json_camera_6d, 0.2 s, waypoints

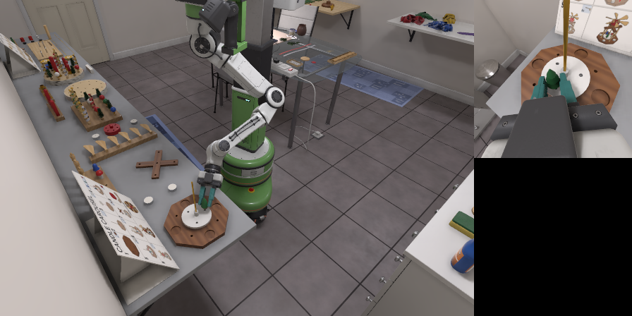R -128 181 1131, -19 95 -27, -98 -16 13, 28. Base. Camera 1718, 1 -75 -66
{"arm": {"position": [-0.128, 0.181, 1.131], "rotation": [-0.078, -0.285, -0.955, -0.979, -0.159, 0.128], "gripper": 0.028}, "base": [0.000, 0.000, 0.000]}

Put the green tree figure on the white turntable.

{"arm": {"position": [-0.129, 0.181, 1.131], "rotation": [-0.078, -0.284, -0.955, -0.979, -0.159, 0.128], "gripper": 0.000}, "base": [0.000, 0.000, 0.000]}
